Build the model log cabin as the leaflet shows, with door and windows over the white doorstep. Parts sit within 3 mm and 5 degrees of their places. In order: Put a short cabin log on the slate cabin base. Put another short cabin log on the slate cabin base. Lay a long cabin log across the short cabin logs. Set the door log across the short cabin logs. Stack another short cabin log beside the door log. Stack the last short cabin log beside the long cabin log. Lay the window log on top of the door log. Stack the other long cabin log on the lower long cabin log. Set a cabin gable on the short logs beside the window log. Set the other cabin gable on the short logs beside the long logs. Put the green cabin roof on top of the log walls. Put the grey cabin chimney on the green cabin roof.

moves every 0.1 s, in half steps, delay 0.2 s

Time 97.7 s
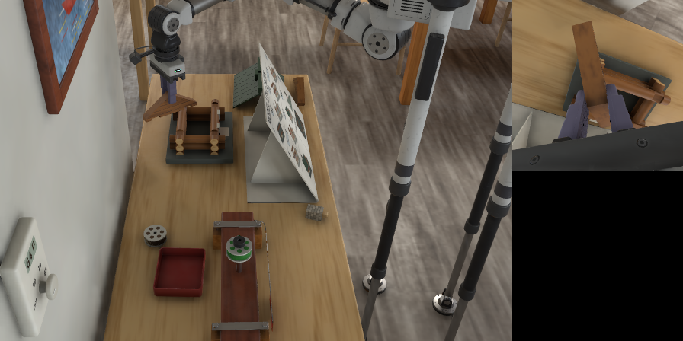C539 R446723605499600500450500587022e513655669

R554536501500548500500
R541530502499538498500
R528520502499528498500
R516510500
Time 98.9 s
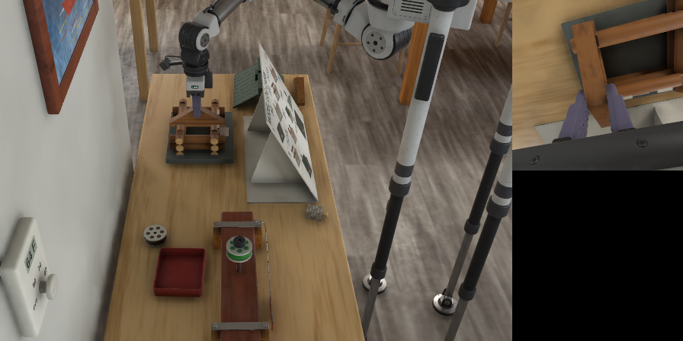C539 R460735607500600501496499600022e517654674

R500516500
R501516502
R500516500
R500516500500500500520
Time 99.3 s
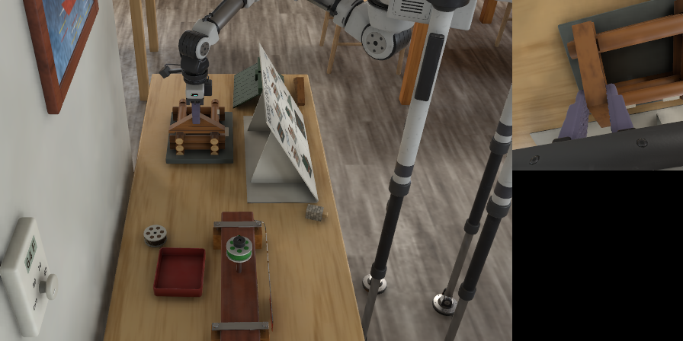C539 R460740607499600501495499600022e516657674

hold
hold
hold
hold
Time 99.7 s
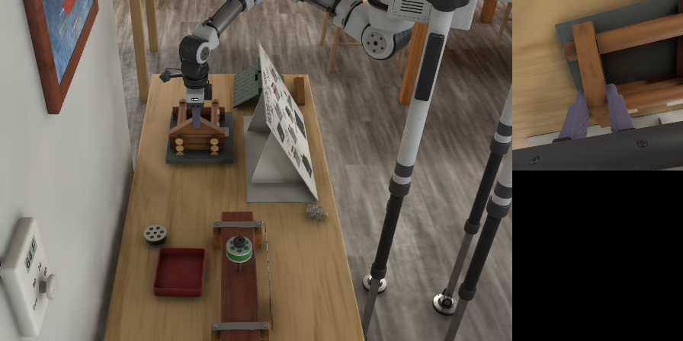C539 R460743607499600501495499600032e515658674

hold
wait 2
R500476500
R500452503e510472502
R505442515500496500500e518464508
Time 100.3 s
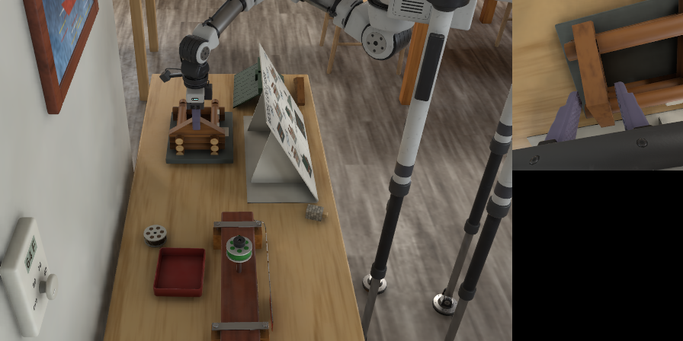C539 R460743607499600501495499600042e515658674

R510448533500488500500
R519458568500476500500e544504557
R528468603502466499503e564516580
R534478622499462498500e579510582
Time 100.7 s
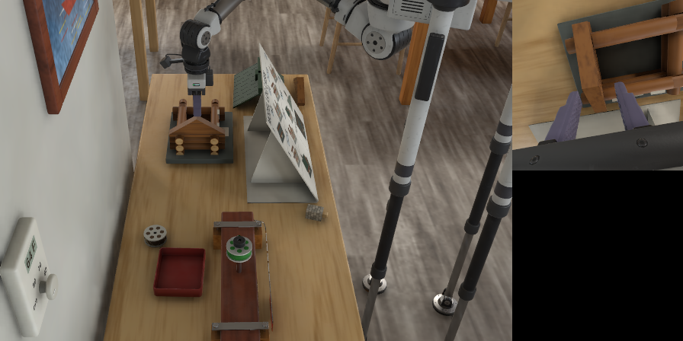C539 R461732610499600501491499600042e520652677

R536486625499458498500e587504576
R539492625500456500500e589508569
R543498627502456499500e593506562
R550502623502456499500e595510555
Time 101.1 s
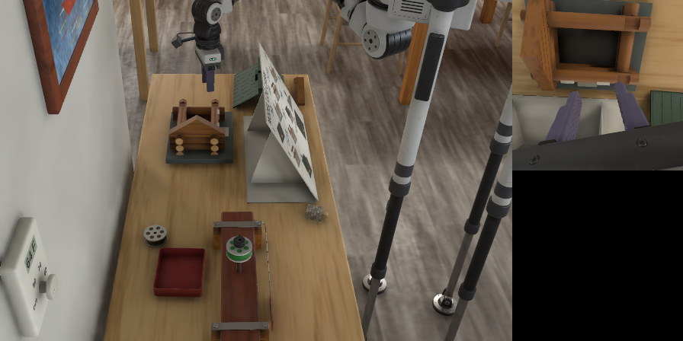C539 R469726638499600500460500591045e541655698

R559508618502456499500e601514550
R568514613500456500500e606518543
R574518608500456500500e607518535
R582526598502456499500e609520528
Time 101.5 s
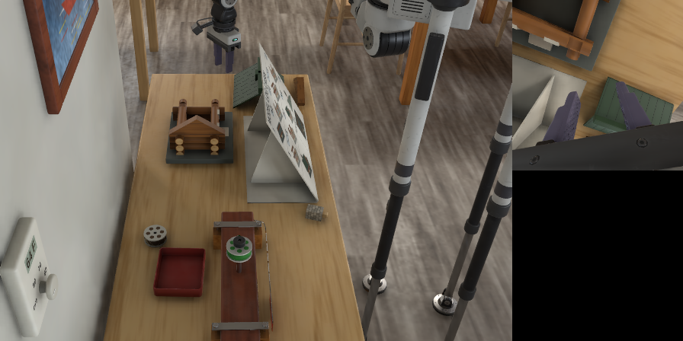C539 R480727665499600500432499573045e563658709

R591532590502456499500e612522520
R597534582500456500500e618522512
R602534576500456500500e618520502
R607536569502456499500e618520493
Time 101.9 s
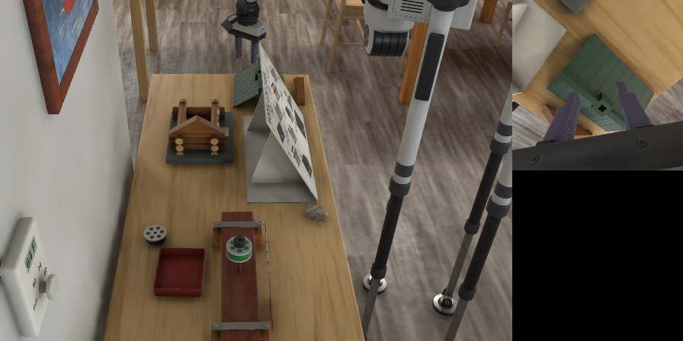C539 R496732684499600500414500551045e582661714

R612536562502456499500e618520483
R609532553502458499500e613514474
R603530543502462499500e600510469
R581524530499470498500e579508472
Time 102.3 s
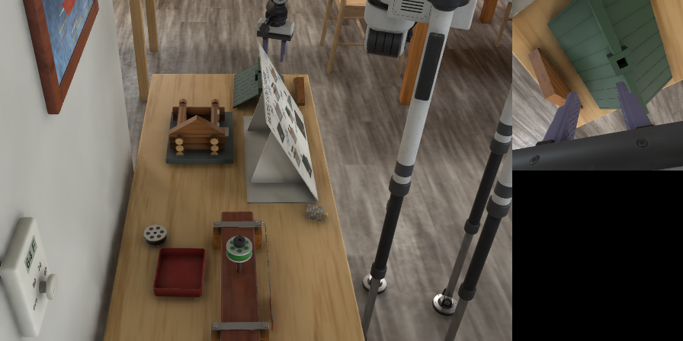C539 R522741701499600500401499516045e615667711

R557516520499480498500
R529508509502490499500
R510502502
hold
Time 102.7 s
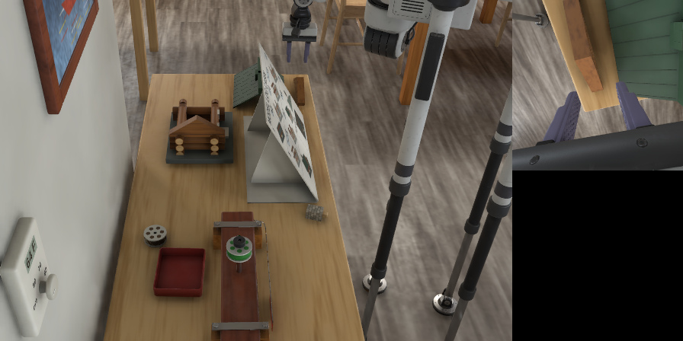C539 R537745707500600499400500497045e627668706

R500500500500500500500
hold
R500502497
R500508479
R502518459
